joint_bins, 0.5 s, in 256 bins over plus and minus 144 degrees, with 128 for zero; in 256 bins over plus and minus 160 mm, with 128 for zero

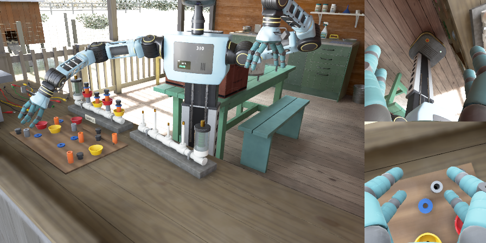R joints 61 77 -73 78 -125 47 -39, 568 -607 971, 53 -38 -76, -58 -81 0, 56, tips 18 -36 131, 19 36 131, -19 36 131, -19 -36 131. L joints 160 72 -124 111 -60 115 -11, 349 339 1254, 0 0 -100, 64 -77 0, 112, tips 19 66 131, 19 -66 131, -19 -66 131, -19 66 131. Torso joints 752. Base. Camera 1413 355 1465, -88 -27 -40, -31 95 3

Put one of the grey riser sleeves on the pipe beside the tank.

128 127 128 124 129 127 126 128 128 128 128 128 128 128 128 128 128 128 128 128 128 128 128 128 128 128 128 255 128 128 128 128 128 128 128 128 128 128 128 128 128 128 128 128
